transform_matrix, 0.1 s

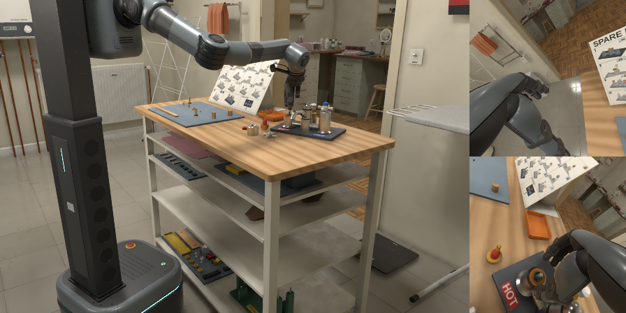R 521 -512 957, -2 0 -100, 83 56 -2, 45, tips 16 16 123, 26 78 125, 6 78 125, -13 40 66. L 643 268 1217, 0 0 -100, -98 -20 0, 96, tips 17 13 122, 29 -106 123, 6 -107 125, -18 -107 121. Base. Camera -808 -1313 1288, 73 60 -34, 63 -78 -1
right matrix: -0.562 0.827 -0.017 0.521 0.827 0.562 -0.002 -0.512 0.008 -0.015 -1.000 0.957; gripper: 0.045; thumb: 0.016 0.016 0.123; index: 0.026 0.078 0.125; middle: 0.006 0.078 0.125; ring: -0.013 0.040 0.066
left matrix: 0.198 -0.980 0.000 0.643 -0.980 -0.198 -0.002 0.268 0.002 0.000 -1.000 1.217; gripper: 0.096; thumb: 0.017 0.013 0.122; index: 0.029 -0.106 0.123; middle: 0.006 -0.107 0.125; ring: -0.018 -0.107 0.121
base: 0.000 0.000 0.000

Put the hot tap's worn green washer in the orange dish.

right matrix: -0.561 0.828 -0.017 0.523 0.828 0.561 -0.003 -0.512 0.007 -0.016 -1.000 0.948; gripper: 0.039; thumb: 0.017 0.020 0.123; index: 0.026 0.074 0.125; middle: 0.006 0.074 0.125
left matrix: 0.198 -0.980 0.000 0.643 -0.980 -0.198 -0.002 0.268 0.001 0.001 -1.000 1.217
